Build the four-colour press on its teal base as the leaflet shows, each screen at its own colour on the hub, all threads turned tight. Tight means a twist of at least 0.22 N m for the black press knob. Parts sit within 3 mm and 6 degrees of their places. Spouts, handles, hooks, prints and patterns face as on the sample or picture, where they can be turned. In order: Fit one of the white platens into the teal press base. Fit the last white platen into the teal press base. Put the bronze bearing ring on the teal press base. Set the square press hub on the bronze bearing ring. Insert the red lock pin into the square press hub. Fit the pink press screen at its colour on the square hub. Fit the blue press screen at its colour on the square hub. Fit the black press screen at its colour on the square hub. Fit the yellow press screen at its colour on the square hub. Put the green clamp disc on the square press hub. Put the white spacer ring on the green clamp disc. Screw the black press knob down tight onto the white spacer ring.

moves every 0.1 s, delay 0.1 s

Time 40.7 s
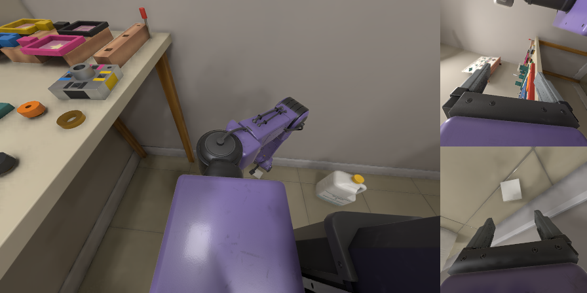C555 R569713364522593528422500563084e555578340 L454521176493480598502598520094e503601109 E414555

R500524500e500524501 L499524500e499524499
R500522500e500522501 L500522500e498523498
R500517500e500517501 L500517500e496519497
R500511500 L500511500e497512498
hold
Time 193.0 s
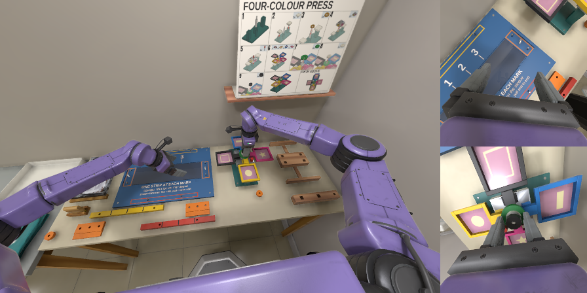C549 R531642369500600500486500599041e591573311 L452641347542585531559500420094e377580265 E492549

R500500500499436500500e499495500
R500499500500436500500
R500500500500444500500
R500500500500458500500
R500500500500475500500
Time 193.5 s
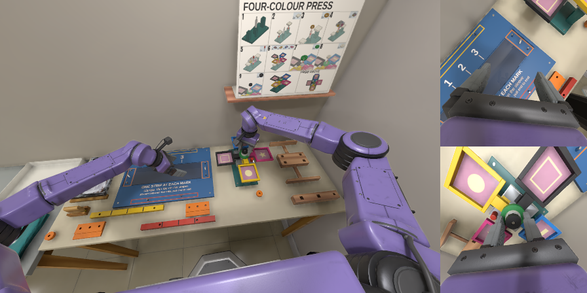C549 R531642370500600500412499547041e590571312 L452641347542585532559500420094e377580265 E492549

hold
R500500500500496500460
hold
hold
hold
R500500500500507500500
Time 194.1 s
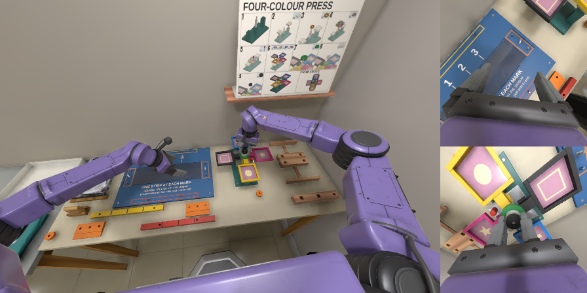C549 R531642370500600500406500533031e590570312 L452641347542585532559500420094e377580265 E492549

R500500500500519500500
R500500500500536500500
R500500500500551500500
R500500500500561500500e501510499
R500500500500565500500
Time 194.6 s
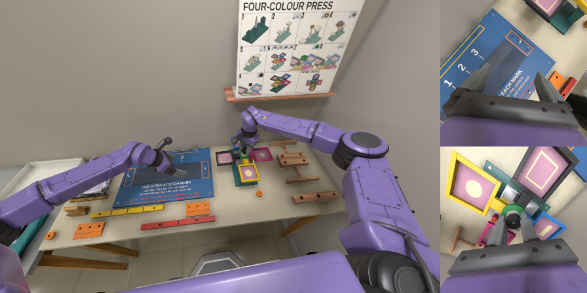C549 R531642370500600500430500571031e590570312 L452641347542585532559500420094e377580265 E492549

R500500500500566500500
R500500500500566500500
R500500500500566500500
R500500500500566500500
R500500500500566500500
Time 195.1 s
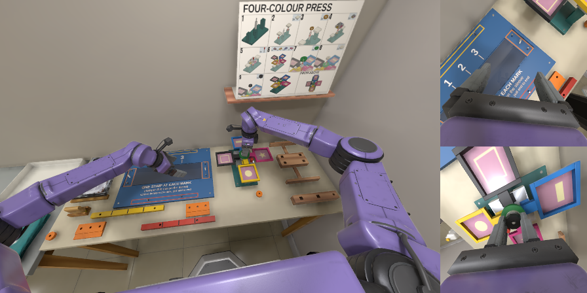C549 R531643369500600500523500597031e590575311 L452642347542585531559500420094e377581265 E492549

R500500500500566500500e500512499
R500500500500566500500
R500500500500567500500
R500500500500567500500
R500500500500566500500
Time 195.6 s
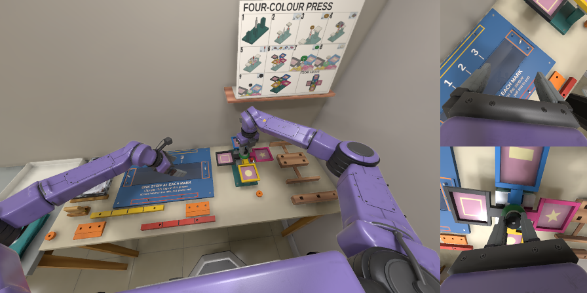C549 R531643369500600500595500532031e591579311 L452642347542585532559500420094e377580265 E492549

R500500500500566500500
R500500500500566500500
R500500500500567500500e499513498
R500500500501567500500
R500500500501567500500
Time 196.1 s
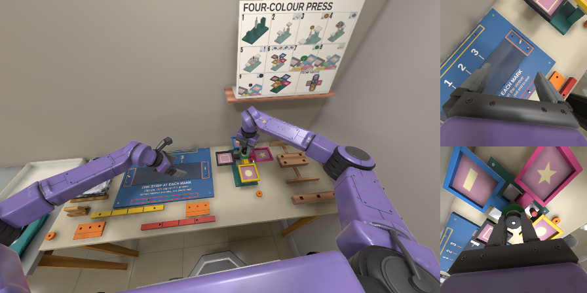C549 R531643369500600500577500436031e590583310 L452642347542585531559500420094e377580265 E492549

R500500500500567500500
R500500500500559501500
R500500500500544501500
R500500500500526500500
R499500500500512500500
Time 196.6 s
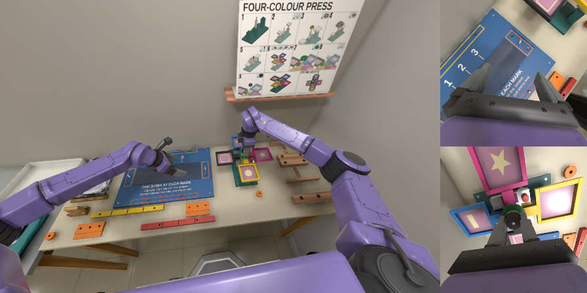C549 R531643370500600500502500400030e590587309 L452642347542585532559500420094e377580265 E492549

hold
hold
hold
R499500500500513500500
R499500500500527500500
R499500500500541500500e497511498
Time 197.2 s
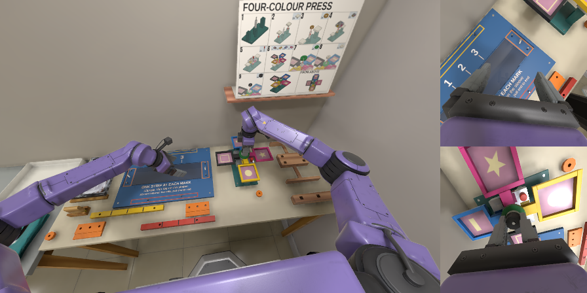C549 R531643369500600500494500400029e590588309 L452642347542585532559500420094e377580265 E492549

R499500500500549500500
R500500500500553500500
R500500500500553500500
R500500500500544500500
R500500500500533500500
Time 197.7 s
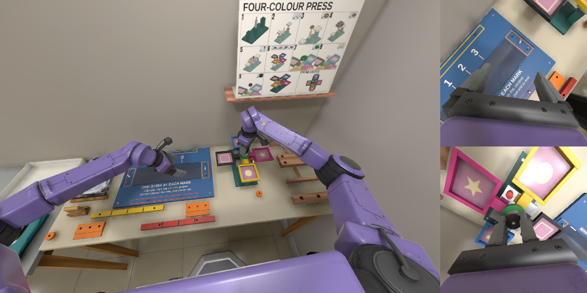C549 R531643369500600500434500425029e589592308 L452642347542585531559500420094e377580265 E492549

R500500500500519500500
hold
hold
hold
R500500500500502500511
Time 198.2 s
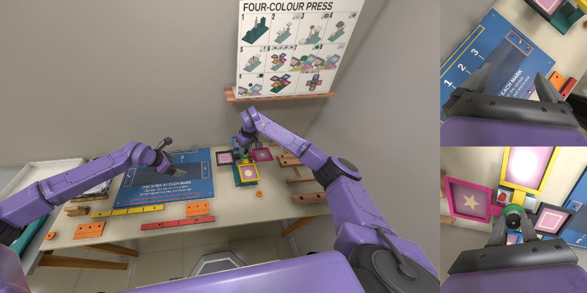C549 R531643370500600500415500447031e588593308 L452642347542585532559500420094e377580265 E492549

hold
hold
hold
R500499499
R500497499
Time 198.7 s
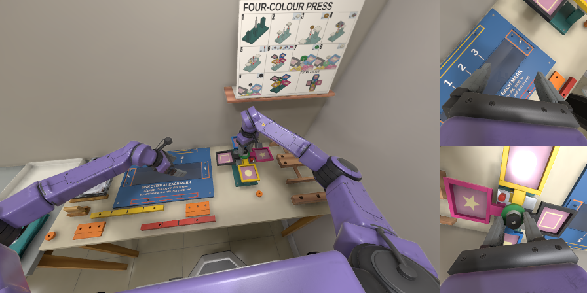C549 R531643370500600500415500448042e588594308 L452642347542585531559500420094e377580265 E492549

R500492500
R500487501501500501500
R500484500501498500500
R501482498501494499500
R503483494499487498540
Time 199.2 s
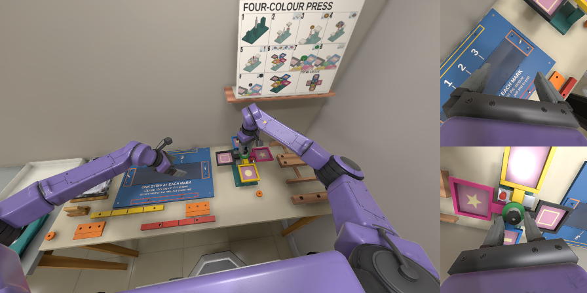C549 R531639369500600501415500448042e589592308 L452642347542585531559500420094e377580265 E492549

R506485489495478496540
R507487485493470494540
R509488483491465491517
R509489483492462490500
R510488484493461490500
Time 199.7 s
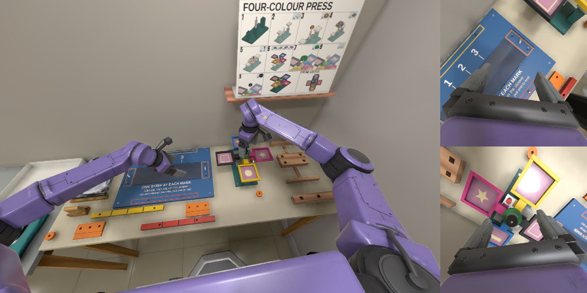C549 R534632364509599495442501419094e590584310 L452642347542585531559500420094e377580265 E492549

R510488484495461490500
R511488485497461489500
R510489486498461489500
R510489487499461489500
R509488487500462489500
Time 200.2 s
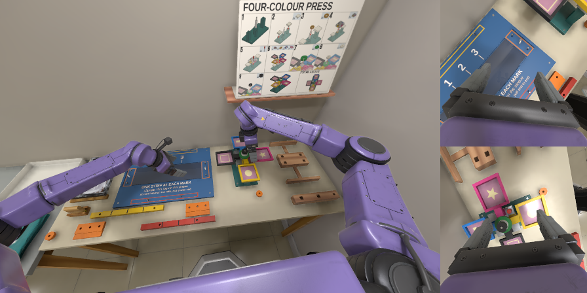C549 R539627357528596500499501400094e592574310 L452642347542585531559500420094e377580265 E492549

R509488487502462489500
R508488488504462489500
R508488488505461490500e518488488
R507488489505462491500e520490486
R506488490506464492500e524495483
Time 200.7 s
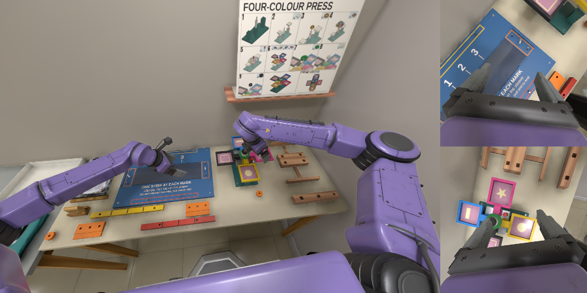C549 R542621352536590525556501417094e599566307 L452641347542585531559500420094e377580265 E492549

R504490491505469494500e521496484
R503493493505477496500
R501496496503486497500
hold
hold
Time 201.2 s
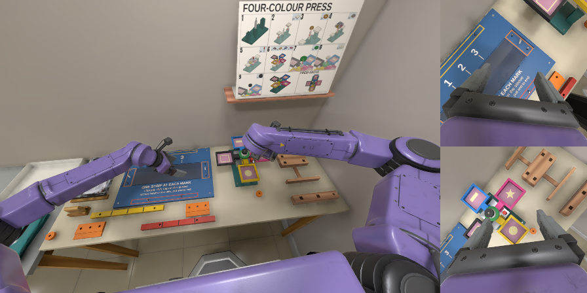C549 R544618349529585544583500445094e607565300 L452642347542585532559500420094e377580265 E492549

hold
hold
hold
hold
hold
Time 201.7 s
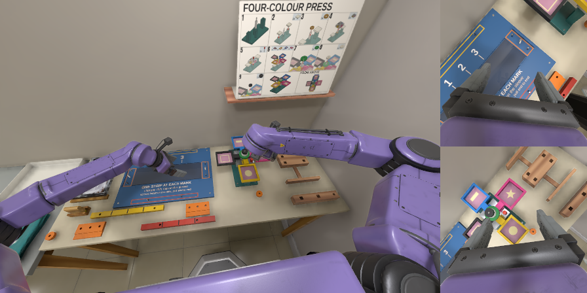C549 R544618349530585544583500445094e607564300 L452642347542585532559500420094e377580265 E492549

hold
hold
hold
hold
hold
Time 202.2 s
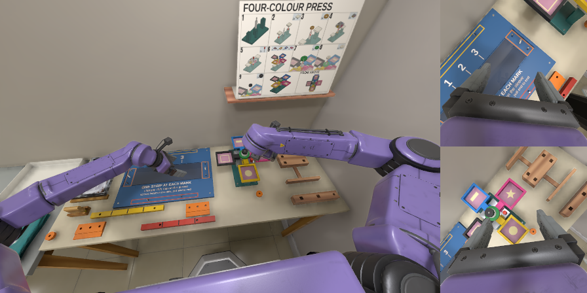C549 R544618349530585544583500445094e607564300 L452642347542585531559500420094e377580265 E492549

done
